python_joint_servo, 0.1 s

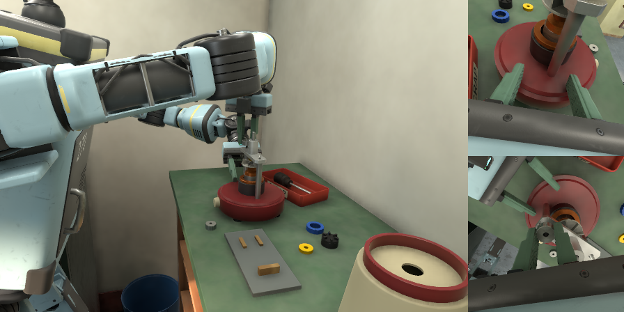R joints 115 -4 -93 67 -79 91 -160, 477 83 178, 0 0 -100, 78 -62 0, 22. L joints 72 45 -69 88 -52 57 -75, 488 105 66, -7 -89 -45, -100 8 0, 59. Torso joints 490. Base. Camera 221 -726 399, 25 92 -30, 97 -25 3
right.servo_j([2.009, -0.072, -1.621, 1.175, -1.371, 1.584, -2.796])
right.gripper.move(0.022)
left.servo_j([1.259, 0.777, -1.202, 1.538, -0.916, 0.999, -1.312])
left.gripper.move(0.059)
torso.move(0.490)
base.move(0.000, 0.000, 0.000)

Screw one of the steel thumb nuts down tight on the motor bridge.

right.servo_j([2.008, -0.075, -1.621, 1.172, -1.373, 1.582, -2.797])
right.gripper.move(0.000)
left.servo_j([1.258, 0.777, -1.211, 1.539, -0.935, 0.993, -1.317])
